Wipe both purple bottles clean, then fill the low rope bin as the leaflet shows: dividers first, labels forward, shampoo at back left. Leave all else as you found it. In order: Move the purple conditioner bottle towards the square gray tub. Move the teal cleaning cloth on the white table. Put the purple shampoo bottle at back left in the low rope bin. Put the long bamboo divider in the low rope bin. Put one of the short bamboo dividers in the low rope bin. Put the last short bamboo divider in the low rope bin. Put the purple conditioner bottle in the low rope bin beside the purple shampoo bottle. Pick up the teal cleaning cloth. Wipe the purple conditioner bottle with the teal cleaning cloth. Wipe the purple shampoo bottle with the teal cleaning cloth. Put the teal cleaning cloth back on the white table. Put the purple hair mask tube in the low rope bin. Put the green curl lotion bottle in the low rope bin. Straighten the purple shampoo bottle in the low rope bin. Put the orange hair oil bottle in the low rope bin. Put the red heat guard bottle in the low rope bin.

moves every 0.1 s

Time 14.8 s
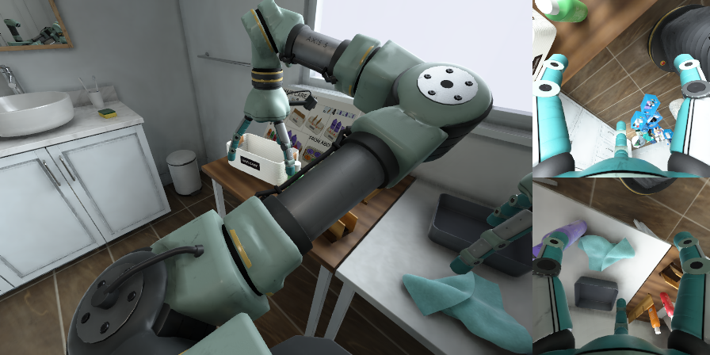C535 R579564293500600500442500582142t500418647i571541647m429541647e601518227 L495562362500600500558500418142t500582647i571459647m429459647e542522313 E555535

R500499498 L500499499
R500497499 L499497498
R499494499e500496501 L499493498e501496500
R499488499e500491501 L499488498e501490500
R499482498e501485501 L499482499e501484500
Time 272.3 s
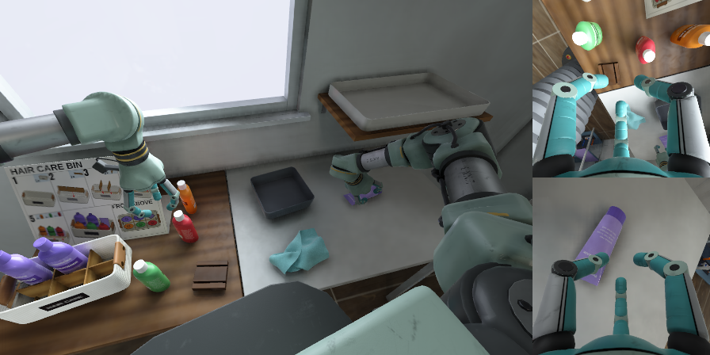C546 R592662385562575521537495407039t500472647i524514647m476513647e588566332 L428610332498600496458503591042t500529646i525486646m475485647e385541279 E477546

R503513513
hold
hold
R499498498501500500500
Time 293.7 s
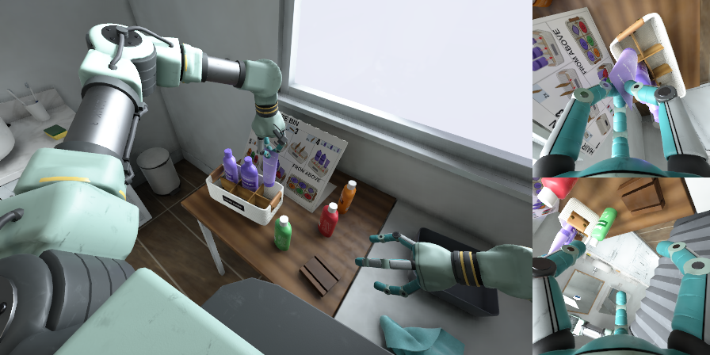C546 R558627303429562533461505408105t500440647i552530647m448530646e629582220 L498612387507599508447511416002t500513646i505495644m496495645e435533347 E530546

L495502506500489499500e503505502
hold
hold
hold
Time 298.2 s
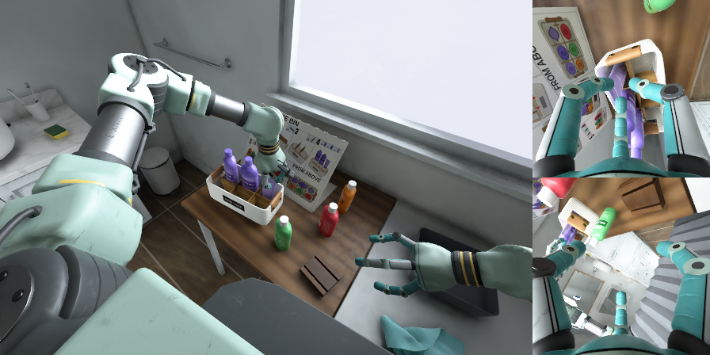C546 R558627303429562533461505408105t500440647i552530647m448530646e630582220 L500633373506599510467511406025t500521647i517490646m483489646e436543349 E530546

L518494438493475503500e522492502
L518495438493475502500e524496502
L518495438494475502500
L514496449495480502500
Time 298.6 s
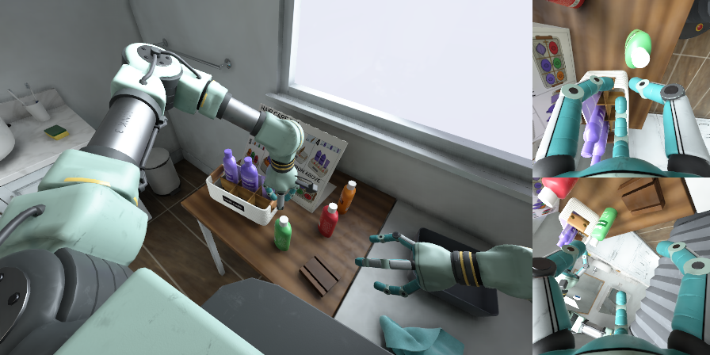C546 R558628303429562533461505408105t500440647i552530647m448530646e629582220 L507632351501600503497503400026t500521647i518490646m483489646e444540349 E530546

L507497470497488501500
hold
L499498498
hold
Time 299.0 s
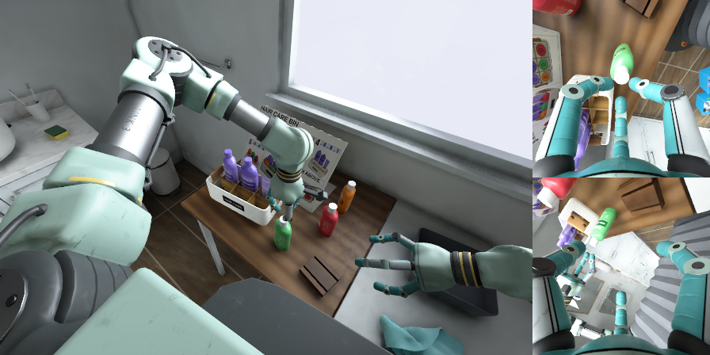C546 R558628303429562533461505408105t500440647i552530647m448530646e629582220 L509632343500600500508500400026t500521647i518490646m483489646e447538350 E530546

hold
L499499499
L500500499t500504500i504497500m495498500
L500504498t500508500i507496500m492496500
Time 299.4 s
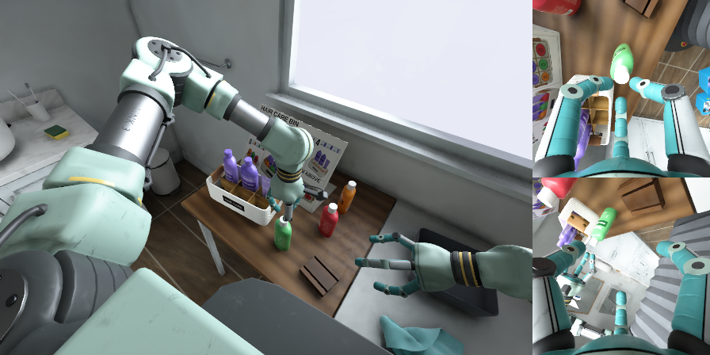C546 R558628303429562533461505408105t500440647i552530647m448530646e629582220 L509632343500600500508500400030t500523647i520489646m480489646e448538349 E530546

L499509498
L498513498
L498515499
L499516499499500500500
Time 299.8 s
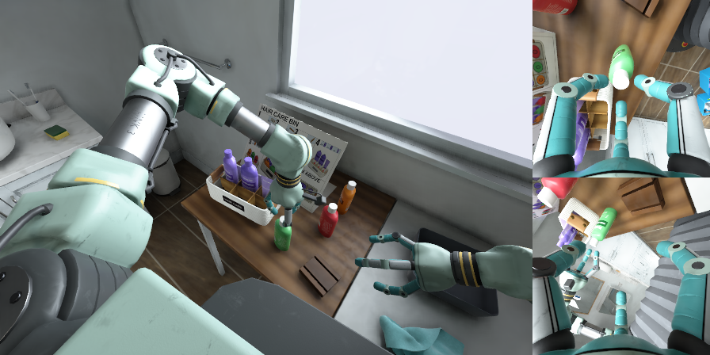C546 R558628303429562533461505408105t500440647i552530647m448530646e629582220 L509637343500600500508500400042t500529647i525486646m475486646e448541350 E530546

L499518499
L499520498
L499521498
L499515499
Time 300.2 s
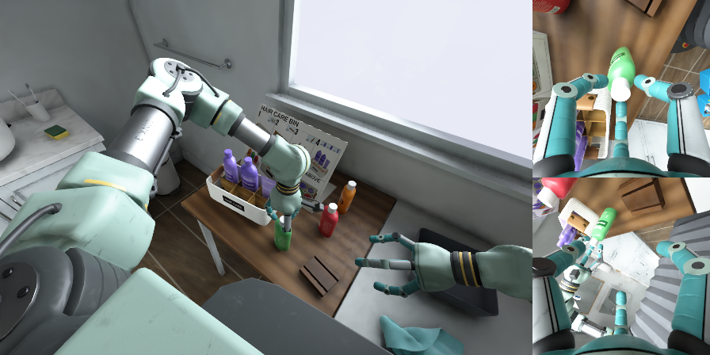C546 R558628303429562533461505408105t500440647i552530647m448530646e629582220 L509644343500600499508499400042t500529647i525486646m475485646e450546350 E530546

hold
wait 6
L499498500
hold
hold
